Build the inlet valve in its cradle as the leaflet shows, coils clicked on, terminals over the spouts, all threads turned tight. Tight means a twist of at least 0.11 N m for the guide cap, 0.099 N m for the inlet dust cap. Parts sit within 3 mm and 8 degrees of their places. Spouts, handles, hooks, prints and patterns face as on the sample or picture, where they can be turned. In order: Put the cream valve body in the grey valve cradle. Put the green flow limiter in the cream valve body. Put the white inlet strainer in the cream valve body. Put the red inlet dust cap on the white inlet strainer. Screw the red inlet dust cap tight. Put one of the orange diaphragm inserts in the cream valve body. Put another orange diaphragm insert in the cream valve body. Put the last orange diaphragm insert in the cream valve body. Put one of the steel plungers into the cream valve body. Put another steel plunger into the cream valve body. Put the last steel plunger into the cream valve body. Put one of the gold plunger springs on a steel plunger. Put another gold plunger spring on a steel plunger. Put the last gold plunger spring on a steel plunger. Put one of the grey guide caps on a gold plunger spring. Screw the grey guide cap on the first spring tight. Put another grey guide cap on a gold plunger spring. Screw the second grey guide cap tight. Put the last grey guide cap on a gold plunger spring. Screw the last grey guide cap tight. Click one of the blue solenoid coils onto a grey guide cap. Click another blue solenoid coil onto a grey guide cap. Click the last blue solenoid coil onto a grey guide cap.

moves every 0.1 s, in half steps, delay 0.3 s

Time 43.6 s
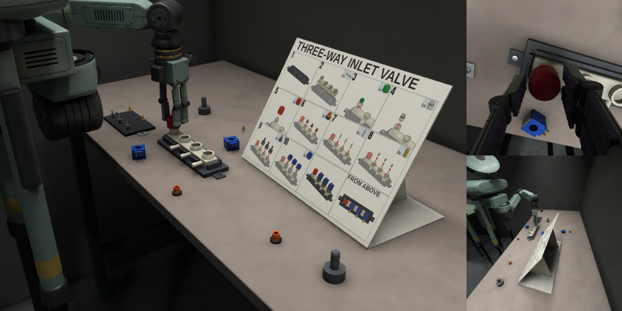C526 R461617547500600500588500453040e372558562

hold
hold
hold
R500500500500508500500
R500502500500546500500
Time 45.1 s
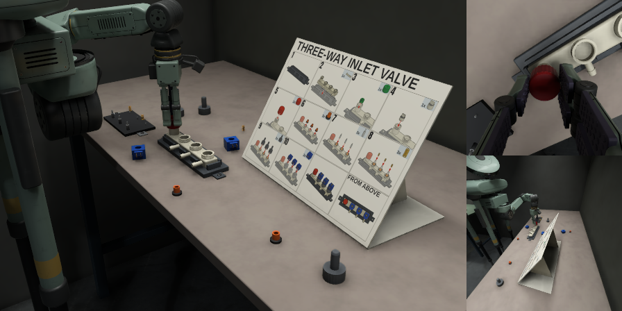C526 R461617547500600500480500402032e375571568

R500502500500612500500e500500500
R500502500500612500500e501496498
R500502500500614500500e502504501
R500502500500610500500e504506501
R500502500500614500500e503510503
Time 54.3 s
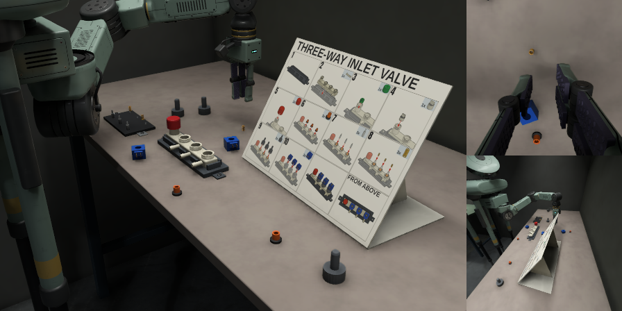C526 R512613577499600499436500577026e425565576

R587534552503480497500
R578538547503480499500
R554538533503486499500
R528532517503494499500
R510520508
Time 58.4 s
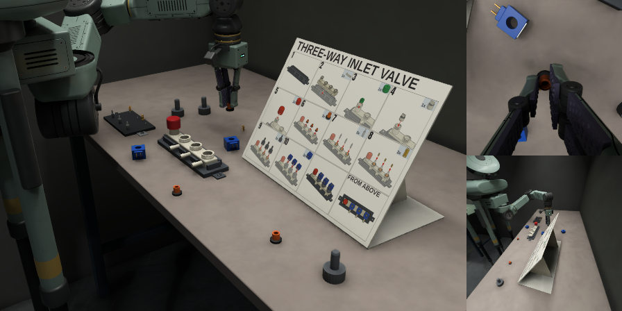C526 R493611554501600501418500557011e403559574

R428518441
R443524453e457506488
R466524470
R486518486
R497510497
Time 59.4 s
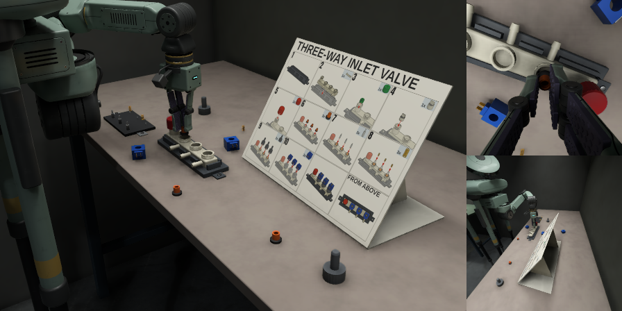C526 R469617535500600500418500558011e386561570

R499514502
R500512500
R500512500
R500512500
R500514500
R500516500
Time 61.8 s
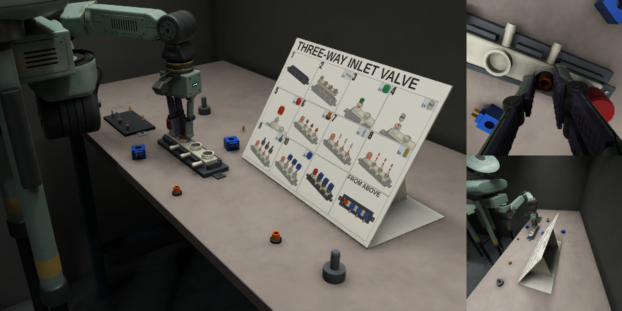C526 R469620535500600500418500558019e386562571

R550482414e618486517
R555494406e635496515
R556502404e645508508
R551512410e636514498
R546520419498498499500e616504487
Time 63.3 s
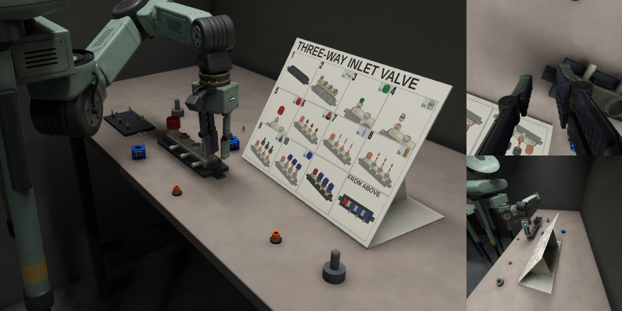C526 R491617498500600500418500557026e440562572

B451501498
B452501498
B460501499
B475500499
hold
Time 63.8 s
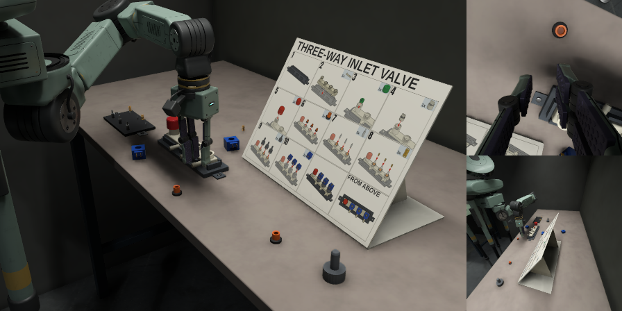C526 R476617488500600500418500558026e423562561

hold
R503504503
hold
hold
hold
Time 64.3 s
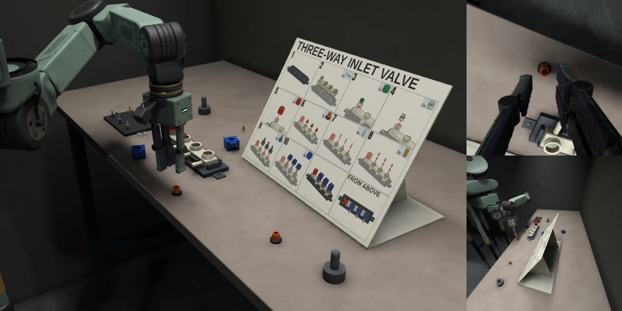C526 R469618483500600500418500558026e418562558

R502514501
R501530503
R502538501
R502536501
R500536500
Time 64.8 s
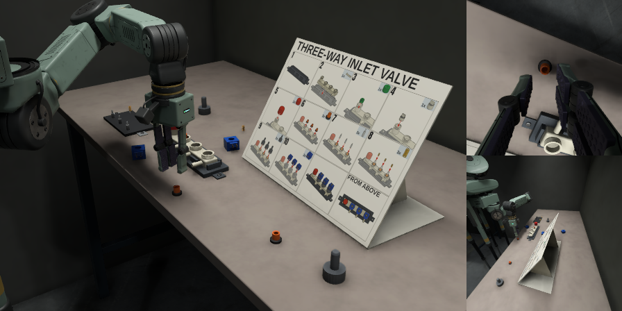C526 R469620483500600500418500558026e419563558

R500534500
R500524500
R500510500
hold
hold
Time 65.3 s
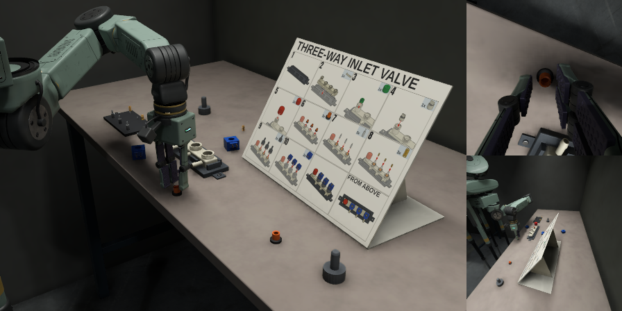C526 R469629483500600500418500558026e420567559

R500500500500500500481
hold
hold
hold
hold
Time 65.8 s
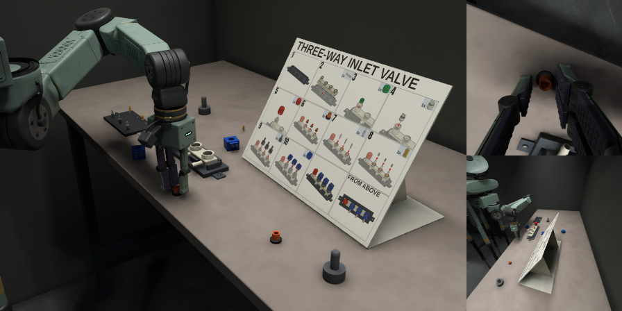C526 R469630483500600500418500558023e420567559

hold
hold
hold
R500494500
R500482500
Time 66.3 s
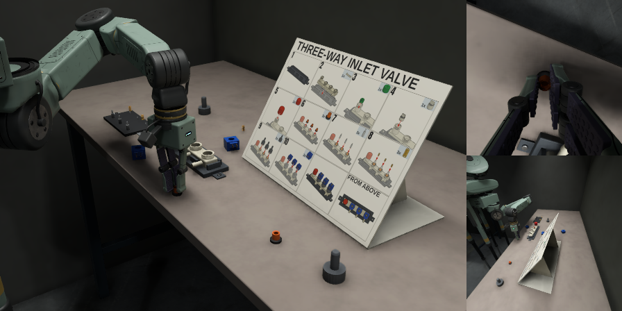C526 R469630483500600500418500558011e420567559

R502468511
R506458530
R511452556
R516454581
R520458600
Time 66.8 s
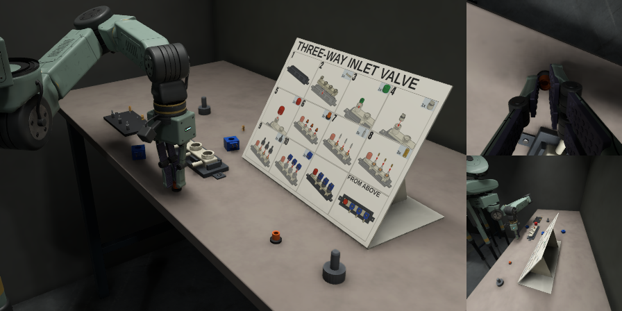C526 R469625485500600500418500558011e417565560

R521466607
R522480605
R522494600
R516510581
R509522549
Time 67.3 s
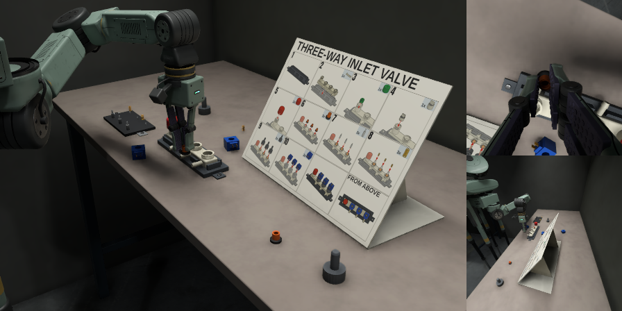C526 R474614508500600499418501558011e402568563

R506522519
R502512505
hold
R500500500
hold
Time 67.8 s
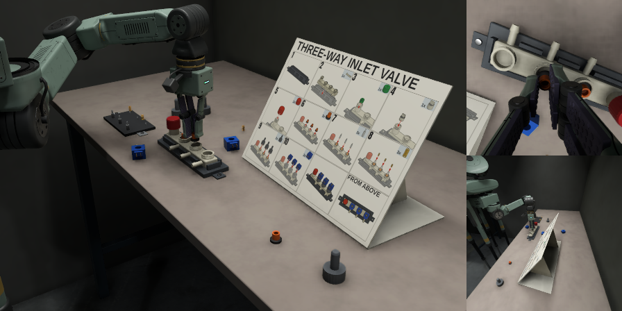C526 R477617523500600500418500558011e398572564

hold
hold
R503500499
hold
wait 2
R497508501
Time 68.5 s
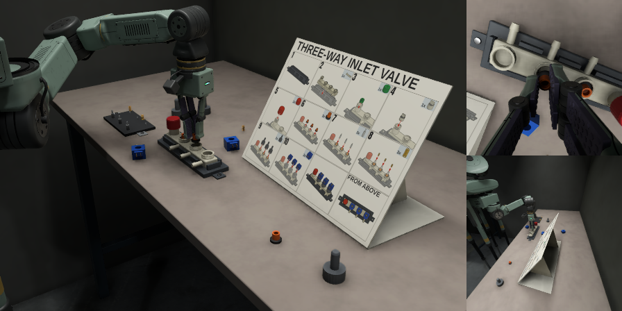C526 R477617523500600500418500558011e398572564

R497514501
R497514501
R500512500
R500512500
R500514500
R500516500
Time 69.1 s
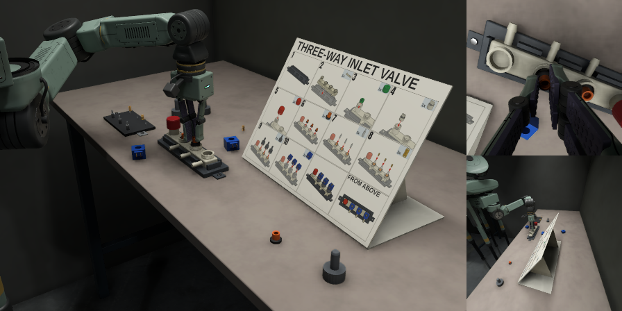C526 R477620523500600500418500558011e398574564

R500516500
R500512500
hold
hold
R500504500
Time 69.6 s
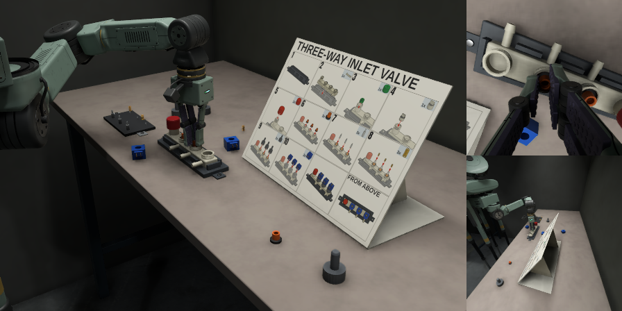C526 R477622523500600500418500558011e398575565

R500502500500500500510
R500500500500500500508
R500500500
hold
R500498500
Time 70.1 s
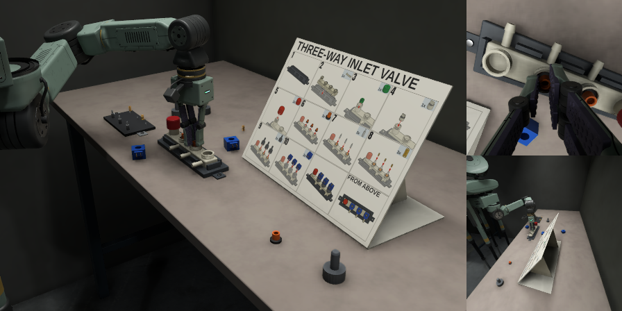C526 R477622523500600500418500558015e398575565

R500484500
R501470496500500500508
R511468476
R524474454
R535484430
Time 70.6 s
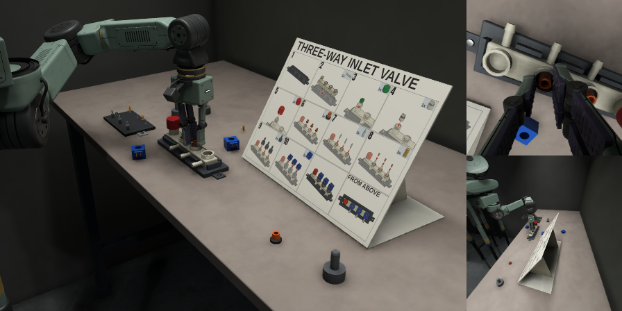C526 R477620523500600500418500558019e398573564

R541490415
R544494408
R544498408
R544500408
R546502408
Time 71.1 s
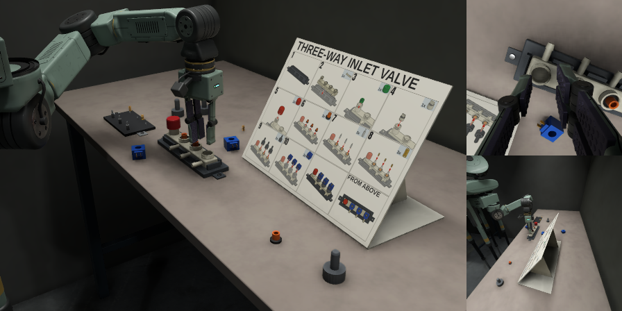C526 R485614506500600500418500558027e417567560

R546504408
R546506406
R543508409
R544508408
R545510410
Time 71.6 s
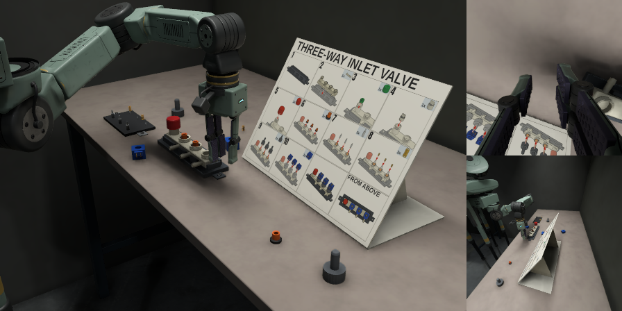C526 R497615482500600500418499558027e441562548

R546514408
R545518410
R542522413
R539526421
R535530430
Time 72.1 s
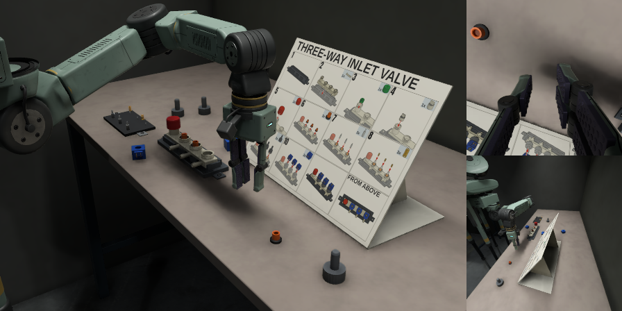C526 R509618457500600500418499558027e461562529

R523530455
R510526478
R504514495
hold
hold
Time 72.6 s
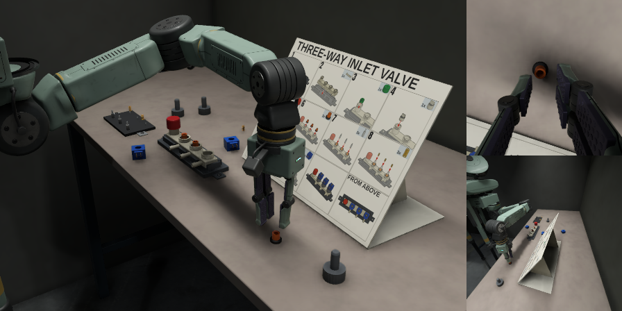C526 R518625439500600500418500558027e471565516

hold
R500512500
R498522499
R498520499
R500510500
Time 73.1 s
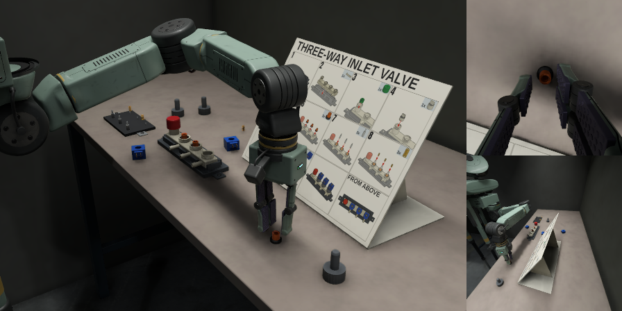C526 R518627439500600500418500558027e471566516

hold
hold
R500500500500500500481
hold
hold
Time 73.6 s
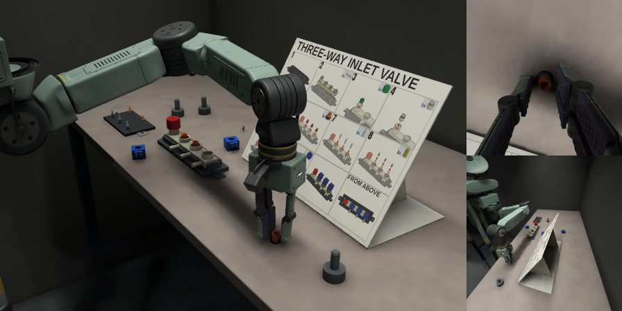C526 R518630439500600500418500558027e472568517

hold
hold
hold
R500498500
R500488500
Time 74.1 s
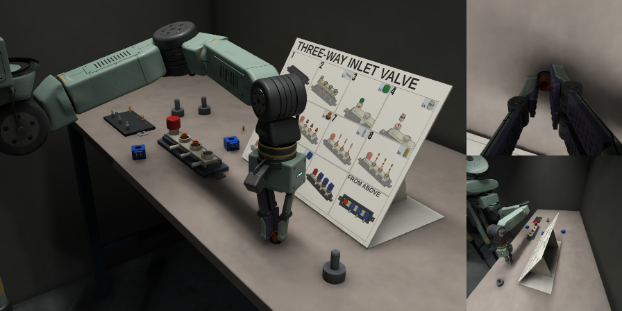C526 R518630439500600500418500558012e472568517

R499476504
R494466517
R485460533500498500500
R474462556
R464464578500498500500
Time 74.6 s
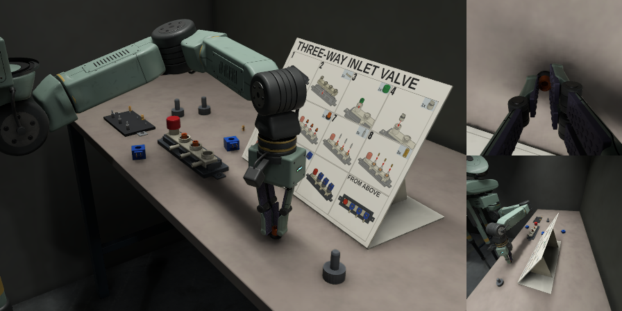C526 R517625440500600500418500558011e470565518

R457470591499496502500
R456476592501496503500
R458480593501496503500
R459482591502496501500
R458486593502496501500
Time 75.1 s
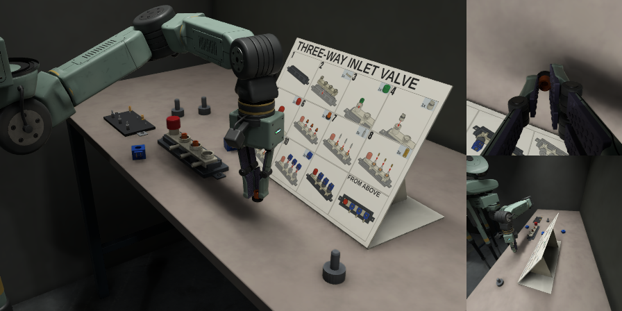C526 R508617460501600499417501555011e456561535

R456490592499496502500
R456492592499496502500
R457494595e413504548
R458498593502496501500
R459502591
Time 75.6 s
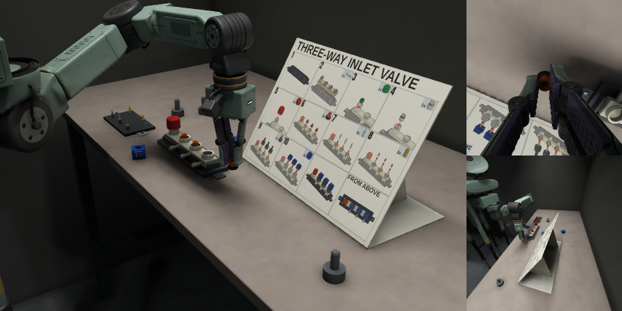C526 R496613485501600499415501552011e435562551

R461510586501496503500
R465516574
R477520549
R489520524
R497514507
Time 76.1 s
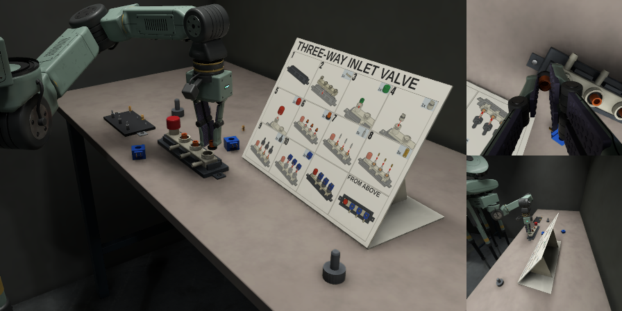C526 R486614508500600500413500550011e413566561

hold
hold
hold
R502506501
R502512501
R500514500
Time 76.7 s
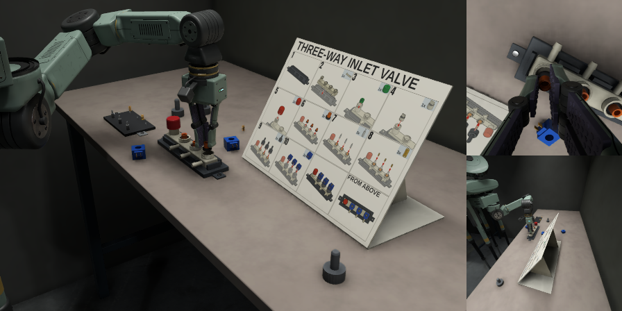C526 R484617511500600500413500550011e410568562

R500512500
R500512500
R500514500
R500516500
R500518500500498500500
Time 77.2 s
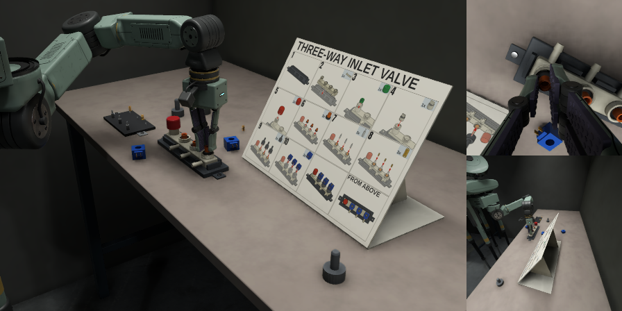C526 R484620511500600500413500550011e411569562

R500516500
hold
hold
hold
R500504500
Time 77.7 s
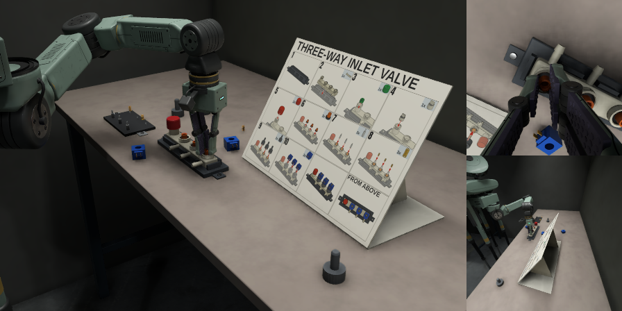C526 R484622511500600500413500549011e410570562

R500500500500500500510
R500500500500500500508
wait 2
R500496500
R500484500
R499470504
